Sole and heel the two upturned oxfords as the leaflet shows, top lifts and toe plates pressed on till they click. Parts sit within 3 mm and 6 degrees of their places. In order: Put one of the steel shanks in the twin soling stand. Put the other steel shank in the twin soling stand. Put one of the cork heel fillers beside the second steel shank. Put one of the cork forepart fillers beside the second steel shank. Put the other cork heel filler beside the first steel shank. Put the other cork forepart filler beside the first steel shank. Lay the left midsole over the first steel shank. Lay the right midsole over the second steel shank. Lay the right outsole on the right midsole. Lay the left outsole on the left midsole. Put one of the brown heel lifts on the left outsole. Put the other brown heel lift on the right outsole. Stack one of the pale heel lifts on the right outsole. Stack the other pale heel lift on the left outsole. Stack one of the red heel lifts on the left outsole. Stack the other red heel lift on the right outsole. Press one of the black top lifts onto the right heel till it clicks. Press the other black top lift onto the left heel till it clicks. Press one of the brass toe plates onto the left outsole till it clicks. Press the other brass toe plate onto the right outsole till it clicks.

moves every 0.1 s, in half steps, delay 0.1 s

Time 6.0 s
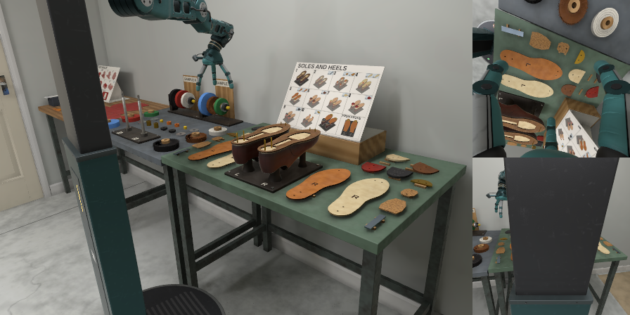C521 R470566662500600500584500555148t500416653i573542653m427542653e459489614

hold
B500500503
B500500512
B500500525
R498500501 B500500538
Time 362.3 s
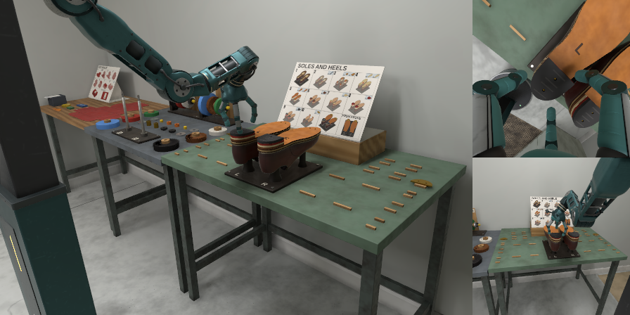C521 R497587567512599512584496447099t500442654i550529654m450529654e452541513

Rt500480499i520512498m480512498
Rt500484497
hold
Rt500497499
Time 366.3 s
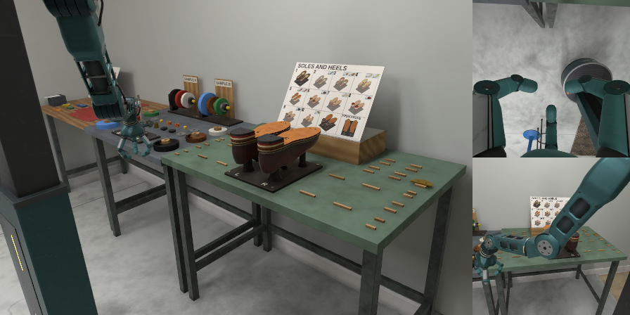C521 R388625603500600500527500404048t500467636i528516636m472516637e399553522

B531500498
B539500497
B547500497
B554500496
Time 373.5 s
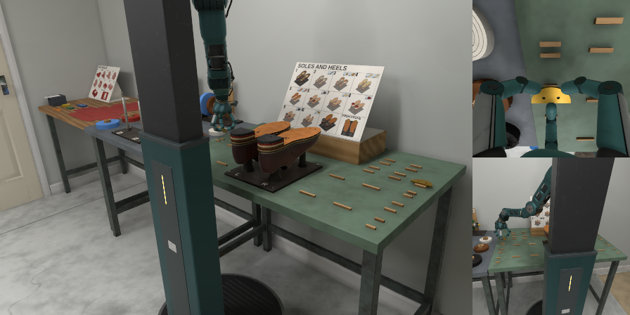C521 R476626682500600500522500402035t500474636i522513637m478513636e480550602

hold
R507492492i494496496m505496498
R520484483
R542476473
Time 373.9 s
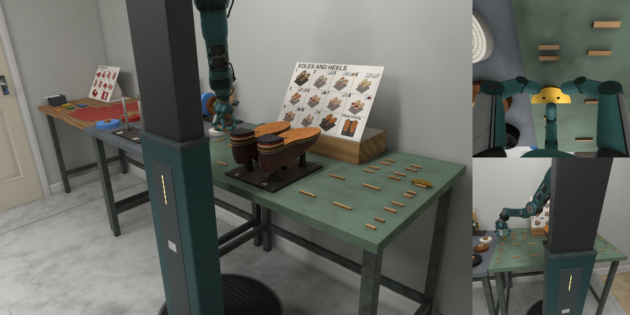C521 R478625681500600500522500402035t500474636i522513636m478513637e481551600

R562466462
R574458451
R578454442
R574454435498500501500
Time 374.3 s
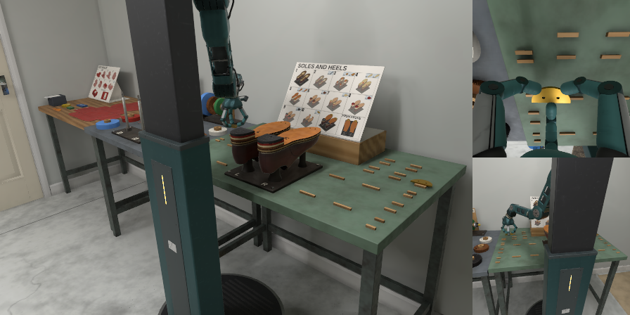C521 R492617672500600500522500402035t500474636i522513636m478513637e486557589

R572454430
R570454427
R569456425
R564458421i495496497m506496496
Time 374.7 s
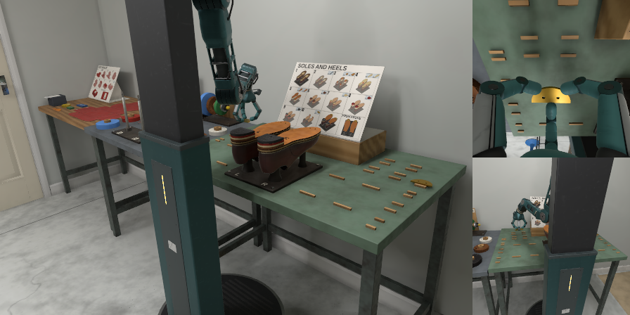C521 R507607656500600500522500402035t500474636i522513636m478513637e489561578

R559460418496500499500
R554462412
R549466408
R543474402498500501500
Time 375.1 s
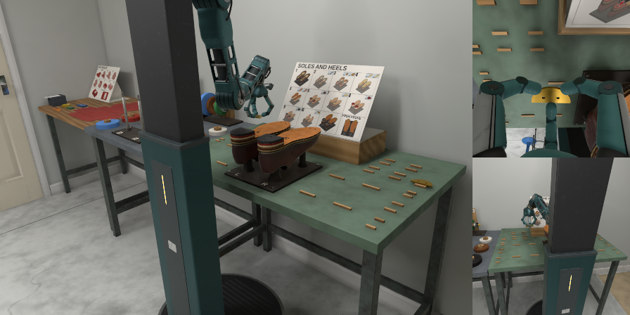C521 R517600640500600499522499402035t500474636i522513636m478513637e489563571

R537480400
R529490404
R522498415
R513500437496500501500
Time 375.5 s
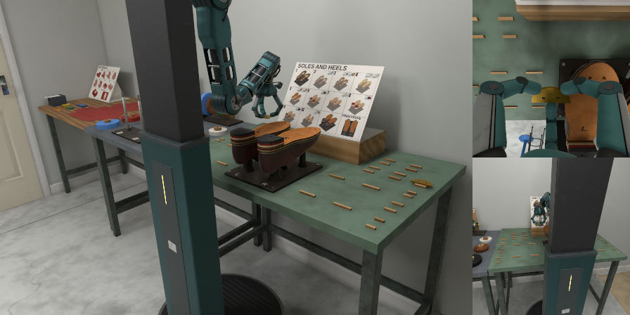C521 R525596617499600499522499402035t500474636i522513636m478513637e485564559

R506500460
R501500482i495496497m506495496
Rt500502499i495496497m506495496
Ri495496498m506495496
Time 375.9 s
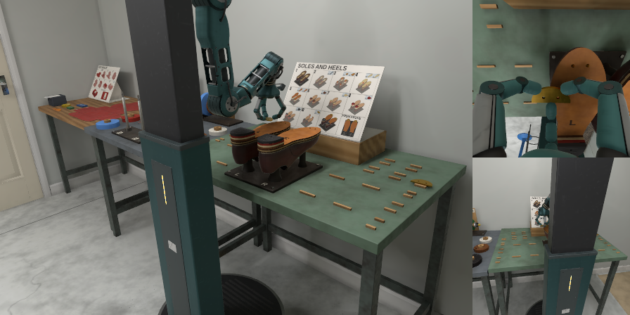C521 R525596612499600497522498402035t500474636i522513636m478513637e484564557

Ri495496498m506495496
R502500501i496496498m506495496
R511500499i496496497m506495496
R523500499499500502500i496496497m506495496
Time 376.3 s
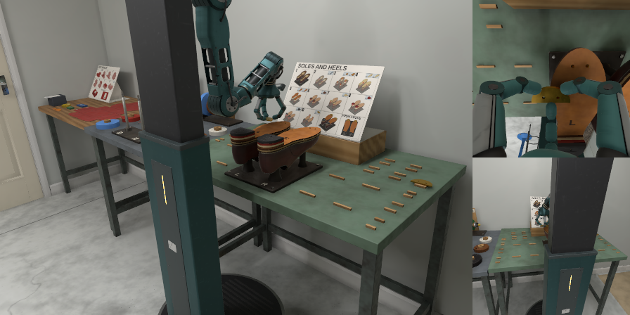C521 R526596612499600497522497402035t500474636i522513637m478513637e484564557

R544500499498500506500i495496497m506495496
R563500499498500508500i496496497m506495496
R568502498500500506500i496497497m506495496
R559508497500500506500i496497497m506495496
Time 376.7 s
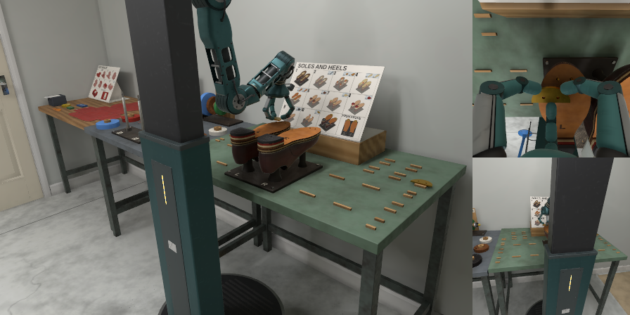C521 R538597611495600496522498402035t500474636i522513637m478513637e493563563

R536510499i496497497m506495495
R517510499i496497497m506495495
R504508499i496497497m506495495
Ri496497498m505495497
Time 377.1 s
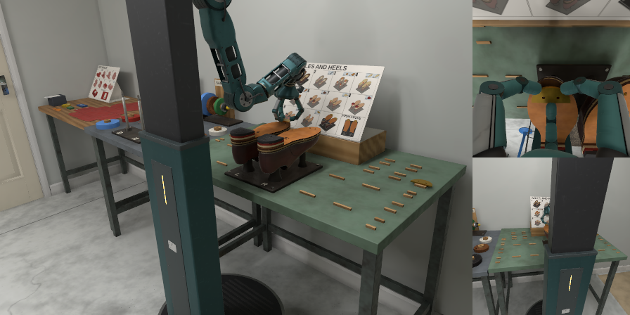C521 R543599611493600496522498402035t500474636i522513636m478513637e497562564

Rt500501499i497498498m504496497
Rm504496497
Rt500501500m504496497
R498502499500502500500m504496497
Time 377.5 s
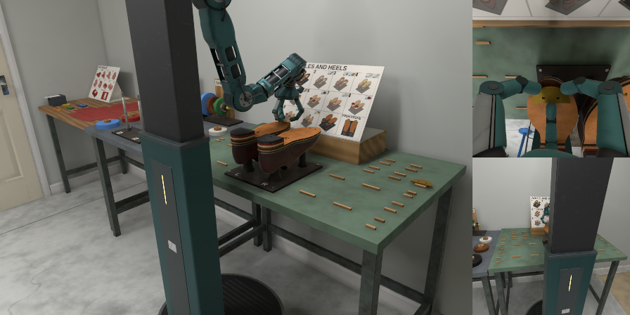C521 R543599611493600496522498402035t500474636i522513636m478513637e497562564

R498506499502502501500m504496497
R498508499m504496497
R500508500i497498498m504496497
Rm504496497
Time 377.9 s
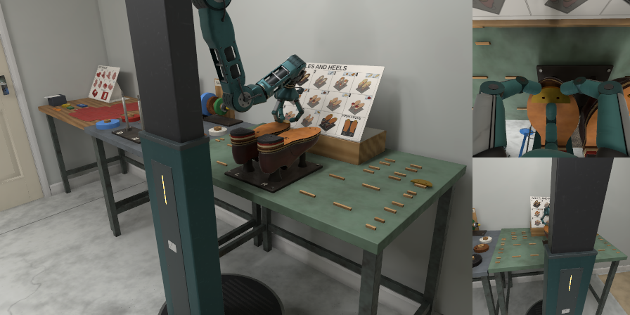C521 R542600611493600497521499402035t500474636i522513636m478513636e496563564

Rm504496497
Ri498498499m504496497
Ri498498499m504496497
Ri498499499m503497498
Ri499499500m501499500
Rt500499500i501500500m499500500
Rt500498500i501501500m499501500
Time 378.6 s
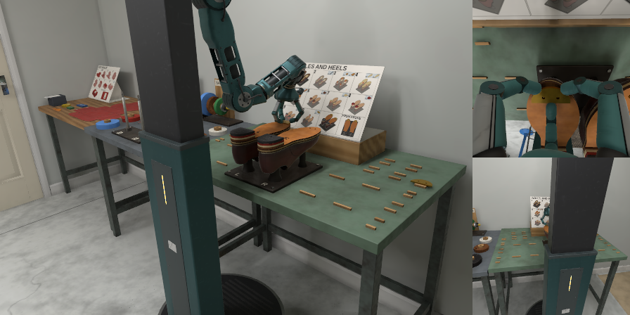C521 R543600611493600497521499402035t500474636i522513636m478513637e496563564

Rt500497500i502501500m498501500
Rt500497500i503502500m497502500
Rt500495500i505503500m495503500
hold
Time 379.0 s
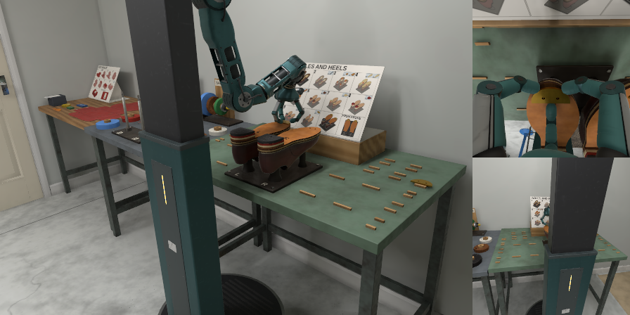C521 R543600611493600497521499402042t500470636i525514636m474515637e496563564

hold
hold
hold
R500496500
R498492499
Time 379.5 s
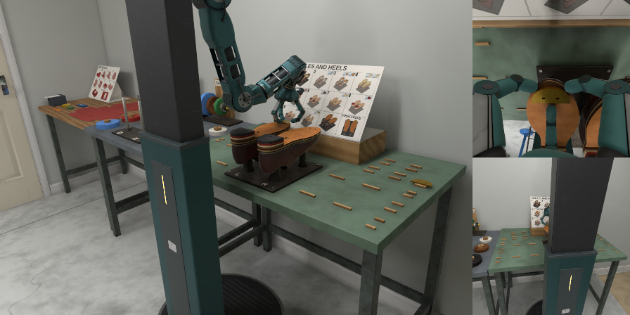C521 R543600611493600497521499402048t500467636i528516636m472516637e496563564

R495490496502500492500
R489490495507500485500
R491494495
R495498496502500494500
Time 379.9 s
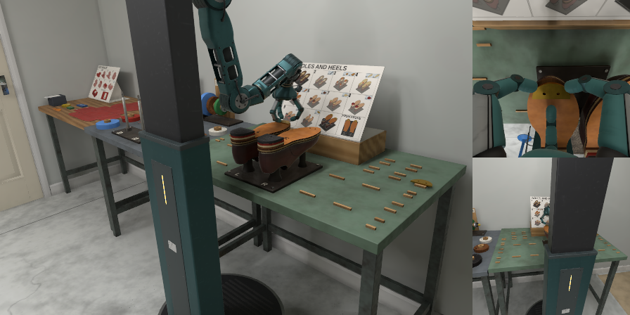C521 R541598611499600500521500402049t500467636i528516636m472516637e493563562

hold
hold
hold
hold
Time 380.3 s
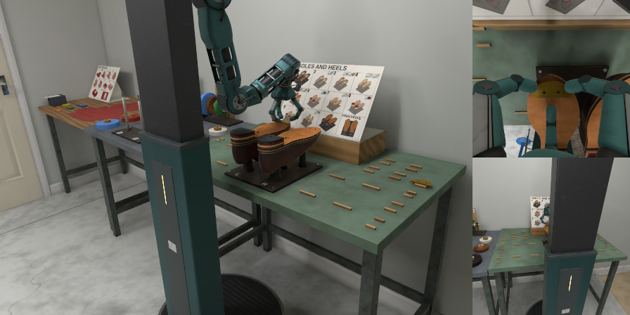C521 R541598610500600500521500402049t500467636i528516636m472516637e492564561

R500500500t500506500i495497500m505497500
R500502500t500511500i491495500m510494500
Rt500511500i490494500m511494500
R500504500t500511500i490494500m511494500
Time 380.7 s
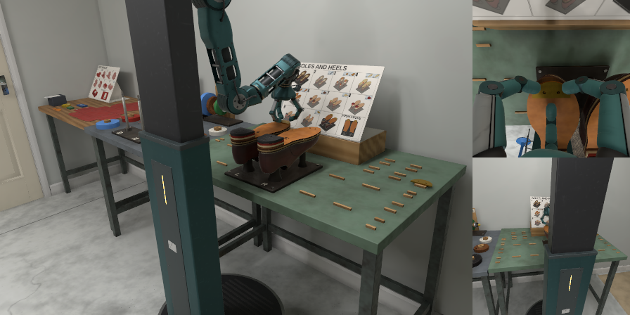C521 R541599610500600500521500402031t500476637i521512636m479512637e492564561

Rt500510500i490494500m510494500
R500504500t500508500i496498500m505497500
R498508499t500501500i496497500m504497500
R498514499t500502500
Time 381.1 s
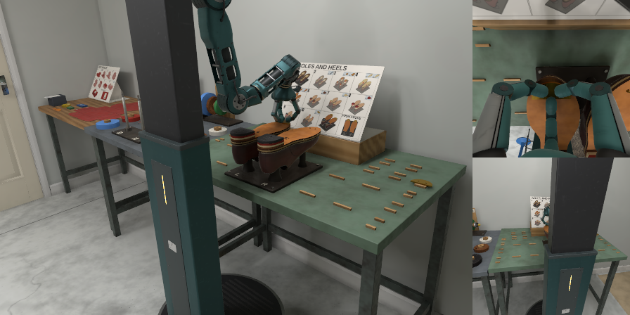C521 R541599610500600500521500402013t500486637i513508636m487507637e492564561

R497524497t500503497i492495495m508495495
R497532497t500510492i484491487m516491487
R497538497t500515488i479488480m522487480
R497536497t500511494i484491487m516491487
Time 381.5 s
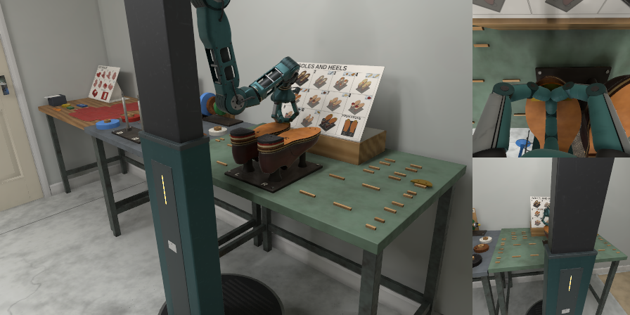C521 R541601610501600501521501402000t500491630i507504630m493504630e490564560

R497534497497500503500t500508496i485491490m515491490
Ri486492491m515492491
Rt500496506i503502506m496502506
Rt500499503i499499502m501500502
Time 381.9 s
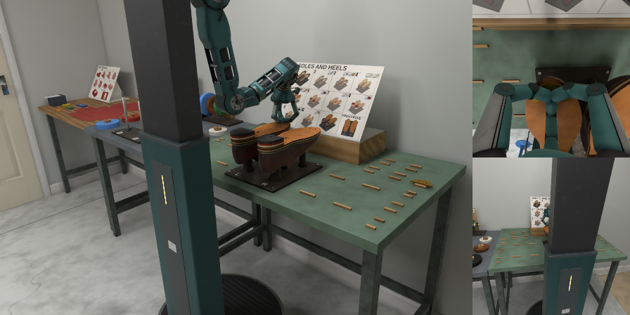C521 R541601610502600501521501402000t500492631i507504631m493504630e490564560

R497532497t500501502i496498500m503498500
R498522499t500495503i502501502m498501502
R500508500t500485506i513507505m487508506
R502496501t500477506i520512506m480512506
R503484503t500476507i521512506m480512506
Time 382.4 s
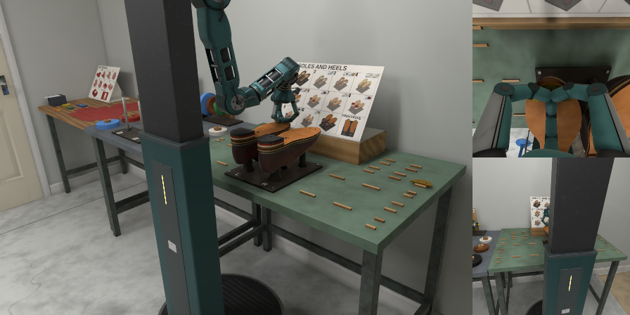C521 R541601610501600500521500402009t500486632i511506632m489506632e491564561

R503488503t500480505i518510504m484509504
R503494505i508505501m493504501
R501498502500498500500t500499500i502501500m498501500
R501500502t500504499
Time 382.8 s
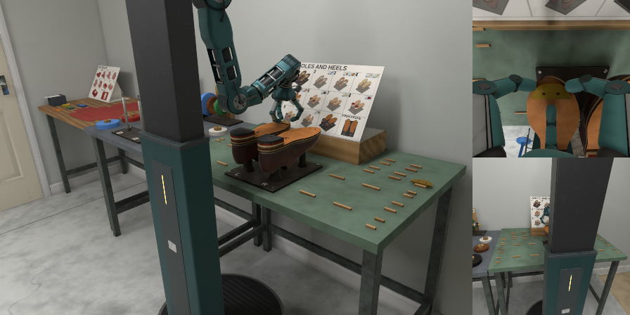C521 R542599611500600500521500402054t500463638i530517637m471517637e492563561

R503500503i498499500
R503502503
R502506501500498500500
R500510500
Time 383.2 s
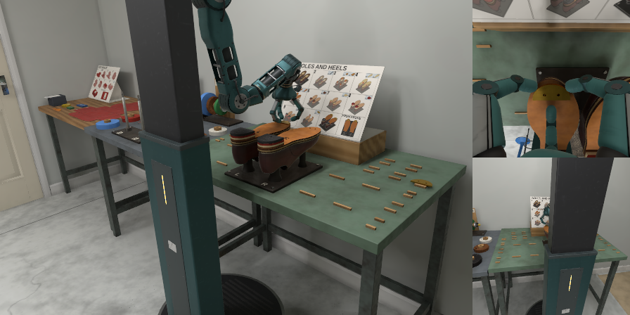C521 R542599611500600500522500402049t500467637i529517637m471516636e493563562

R500508500
hold
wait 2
Rt500504499i495497500m505497500
hold
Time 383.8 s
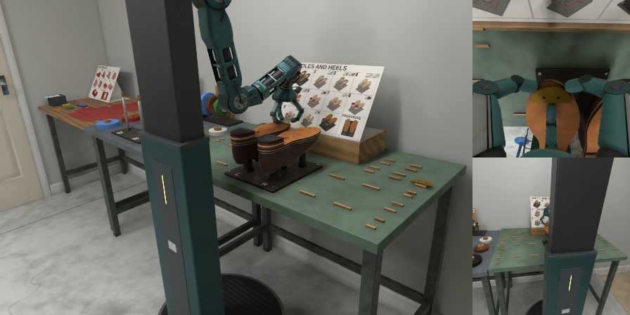C521 R542600611500600500523500403049t500467637i528516637m472516636e493563562

hold
Ri495497500m504497500
Rt500505500i495497500m504498500
Rt500506500m504498500
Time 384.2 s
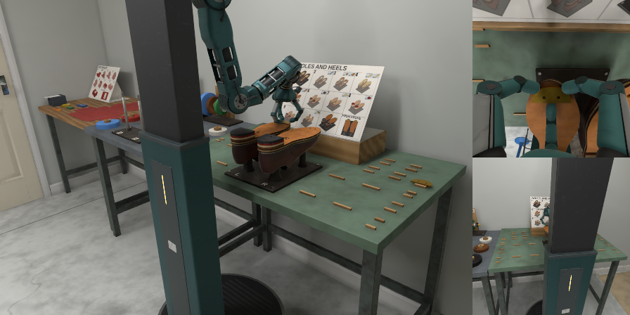C521 R542600611500600500523500403037t500471636i522513637m477513636e493563562

Ri500500499m500500499
Rt500499500i498499499m502499499
Rt500501498i495497496m505497497
Rt500502498i493496496m507496497
Rm506497498
R500496500t500501499i495497497m505497498
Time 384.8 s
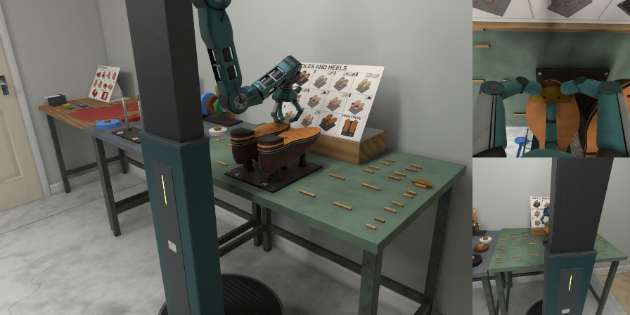C521 R542600611500600500523500403035t500474636i522513637m478513636e493563562

R500494500t500502499i494497497
Ri493496497m506497497
Ri493496496
hold
hold
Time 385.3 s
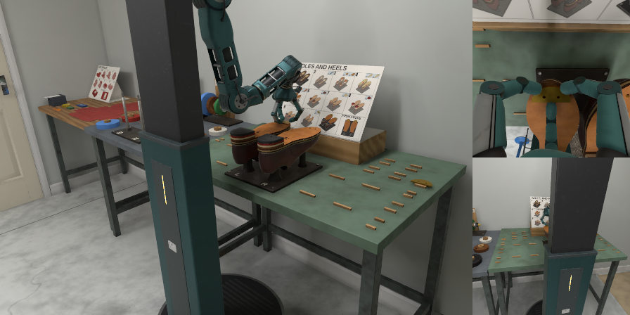C521 R542600611500600500523500403033t500476635i522512637m478513637e493563562

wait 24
Rt500498500i498499497m502499497
Rt500494501i503502499m497502499
Rt500492501i506504499m495503499
R498498499m494503500
hold
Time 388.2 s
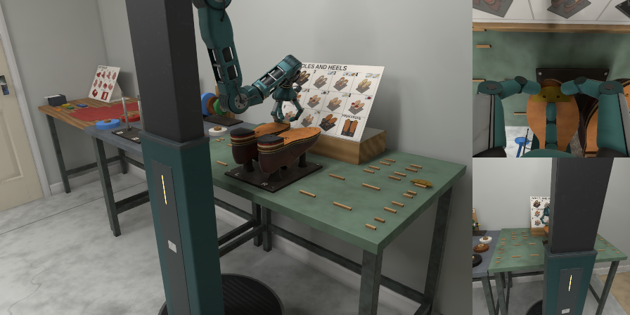C521 R542599611500600500523500403040t500471636i524514636m476514636e493563562

R501498498
R504486499501500498500
R518474497501496490500
R546464493502484471500
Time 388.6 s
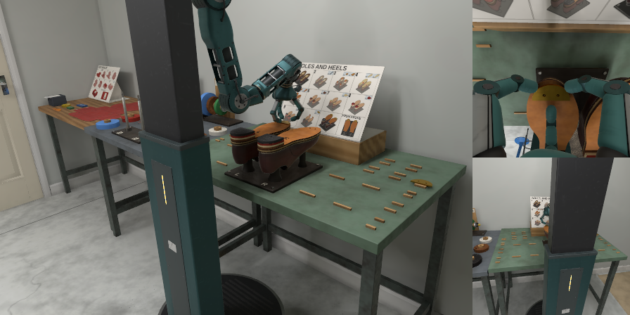C521 R543597611501600500523500403048t500468636i528516636m472516636e494563562

R577456488504472453500
R601450483504462434500
R616446477499456422500
R618440476492454418500
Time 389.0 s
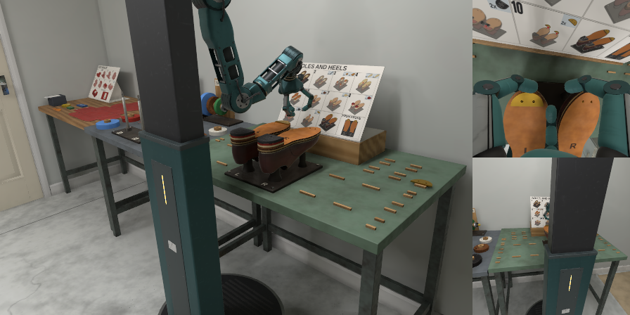C521 R561588608538592507542489410048t500468636i528516636m472516636e495563561

R614434476484452418500
R605428478475450419500
R596426479470450422500
R589428483462452426500
